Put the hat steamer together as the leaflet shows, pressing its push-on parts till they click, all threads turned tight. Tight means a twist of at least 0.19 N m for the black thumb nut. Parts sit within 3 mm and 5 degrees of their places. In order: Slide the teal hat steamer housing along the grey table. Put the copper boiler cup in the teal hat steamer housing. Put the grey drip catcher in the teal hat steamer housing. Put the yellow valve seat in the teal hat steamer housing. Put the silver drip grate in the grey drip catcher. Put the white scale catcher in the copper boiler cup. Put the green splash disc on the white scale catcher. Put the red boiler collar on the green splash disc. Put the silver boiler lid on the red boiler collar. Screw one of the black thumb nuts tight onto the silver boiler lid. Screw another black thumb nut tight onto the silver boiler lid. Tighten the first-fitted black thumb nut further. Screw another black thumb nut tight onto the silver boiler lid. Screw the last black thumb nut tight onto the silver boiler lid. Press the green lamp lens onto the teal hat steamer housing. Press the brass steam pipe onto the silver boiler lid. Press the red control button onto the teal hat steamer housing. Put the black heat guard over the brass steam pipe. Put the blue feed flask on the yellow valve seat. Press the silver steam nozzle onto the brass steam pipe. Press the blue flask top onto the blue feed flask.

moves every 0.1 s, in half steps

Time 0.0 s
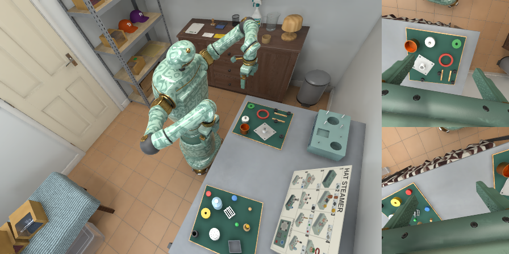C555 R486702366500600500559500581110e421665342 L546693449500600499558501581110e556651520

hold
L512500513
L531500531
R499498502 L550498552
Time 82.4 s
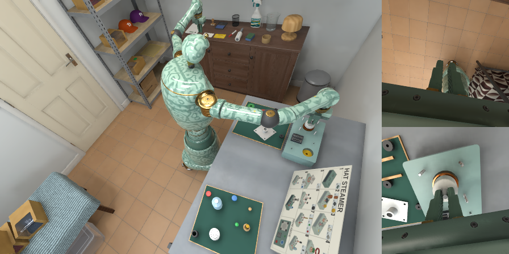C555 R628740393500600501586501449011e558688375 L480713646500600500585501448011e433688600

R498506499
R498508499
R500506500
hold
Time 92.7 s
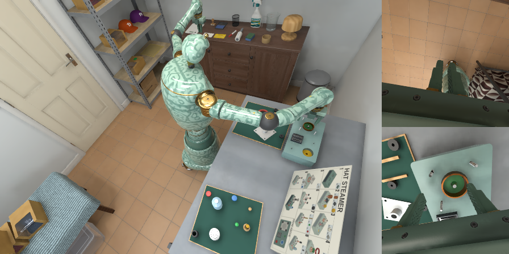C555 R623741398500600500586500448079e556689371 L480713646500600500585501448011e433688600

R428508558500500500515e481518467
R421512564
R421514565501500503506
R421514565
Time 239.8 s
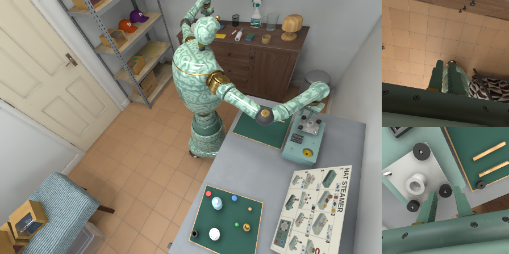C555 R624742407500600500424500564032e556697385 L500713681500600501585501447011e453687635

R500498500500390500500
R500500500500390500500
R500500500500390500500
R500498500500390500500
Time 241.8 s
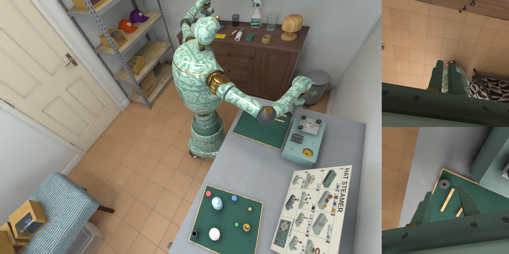C555 R616754432501600499510499400045e559698388 L500713681500600501585501447011e453687635

R499534502
R498514499
hold
hold
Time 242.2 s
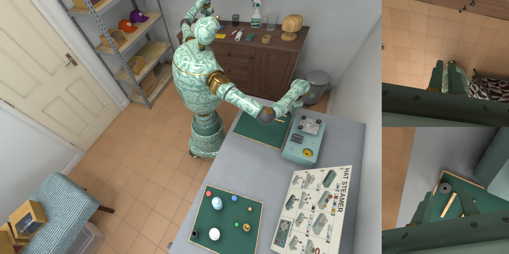C555 R616758432501600499510499400045e559700388 L500713681500600501585501447011e453687635

hold
R500516500502500501496
R500530500
R498530499
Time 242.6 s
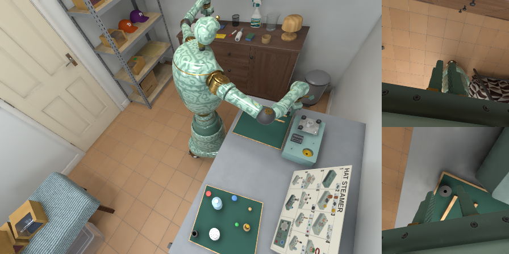C555 R616762432500600500510500400041e559701388 L500713681500600501585501447011e453687635

R498524499
R500516500
R500510500
hold
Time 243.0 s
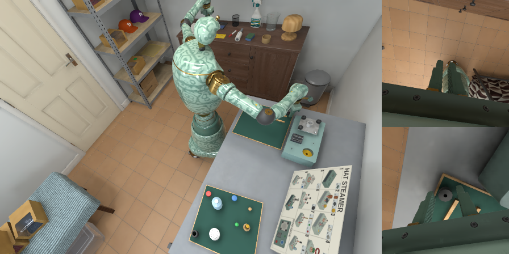C555 R616766432500600500510500400041e559703389 L500713681500600501585501447011e453687635

hold
R499498497500500500478
hold
R500500500
hold
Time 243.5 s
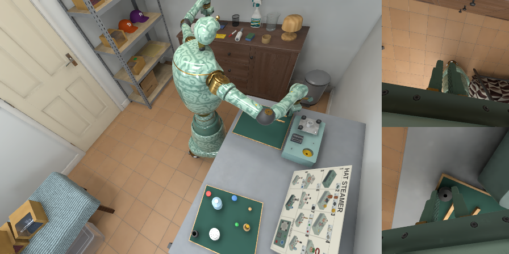C555 R616766432500600500510500400024e559703389 L500713681500600501585501447011e453687635

R500500500500500500494
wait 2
R500476500
R499450497
R502428490
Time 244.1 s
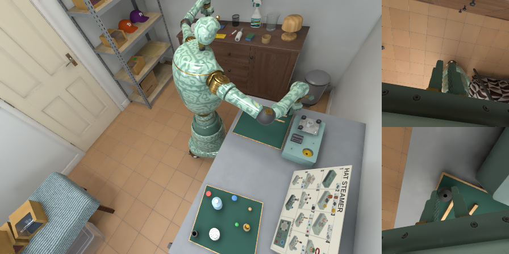C555 R616761432500600500510500400024e559701388 L500713681500600501585501447011e453687635

R505414483500498500500
R507418471500488500500
R508432462500478500500
R512446453499470502500
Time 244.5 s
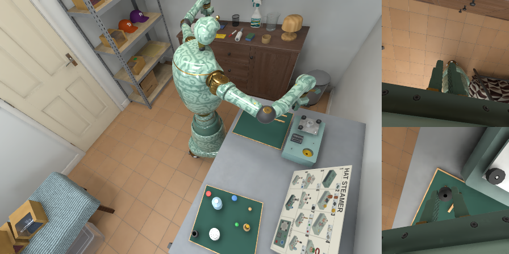C555 R617744426501600500518500402024e557694386 L500713681500600501585501447011e453687635

R516454444497466501500
R518462438498466499500
R517468436500466500500
R517474434500464500500
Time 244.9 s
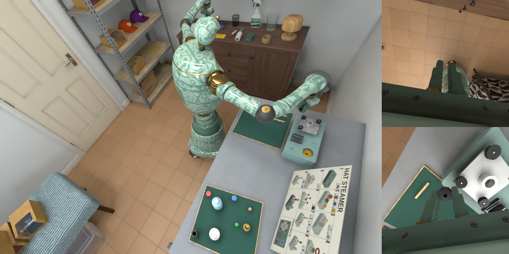C555 R621735413500600500543500410024e556690384 L500713681500600501585501447011e453687635

R520478433498464499500
R519484435498466499500
R517488434498464499500
R517494434498464499500
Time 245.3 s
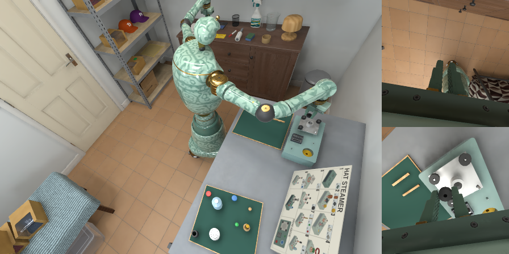C555 R625732399500600500565500424024e555688384 L500713681500600501585501447011e453687635

R519498435500466500500
R519502436500466500500
R517504440498466499500
R512512453498474499500
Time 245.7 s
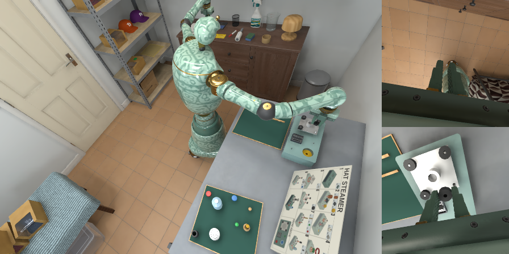C555 R629732385499600500583500444024e558687386 L500713681500600501585501447011e453687635

R508522469498482499500
R505534483
R500538494
R500524500
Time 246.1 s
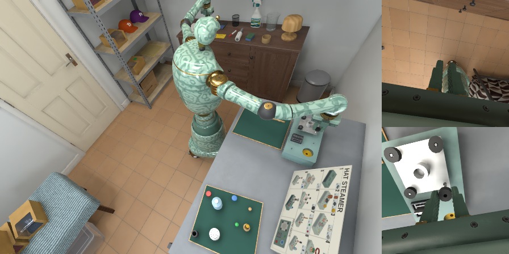C555 R630739380499600499587500450024e559689386 L500713681500600501585501447011e453687635

R498508499
R498500499
hold
hold
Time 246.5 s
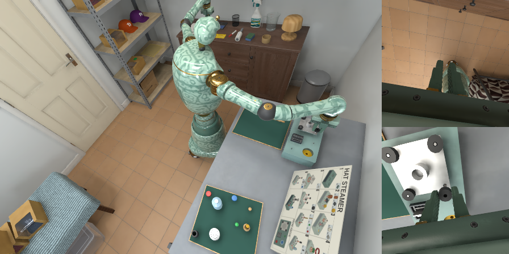C555 R630740380500600499587500450024e558689386 L500713681500600501585501447011e453687635

R502502501502498501500
R501504503503498499500
R500506500
R498506499
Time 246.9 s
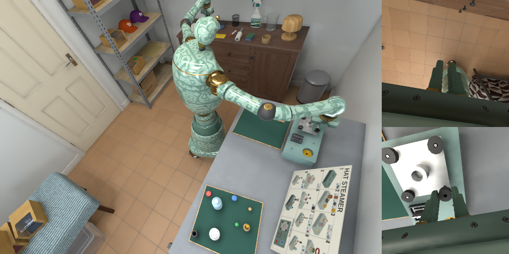C555 R630741380500600500587500451024e558689386 L500713681500600501585501447011e453687635

R500508500
R500510500
R500512500
R500512500
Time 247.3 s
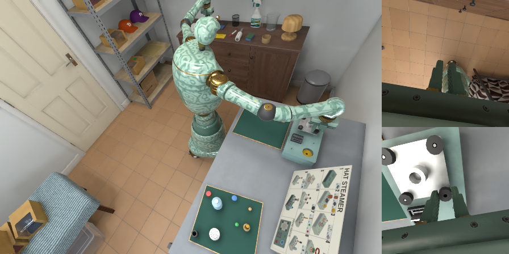C555 R631744380500600500587500451024e559690386 L500713681500600501585501447011e453687635

R498508499
R498504499500508500500
R498502499500546500500
R498502499500588500500
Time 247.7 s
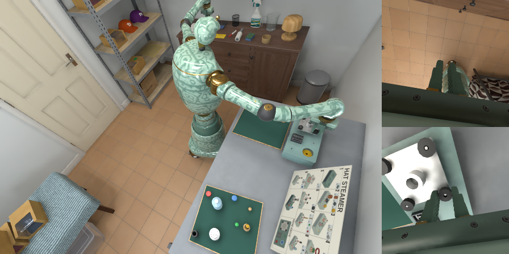C555 R631744380500600500573500432024e559691387 L500713681500600501585501447011e453687635

R498502499502606501500
R498502499502610501500
R498502499499610502500
R498502499499610502500
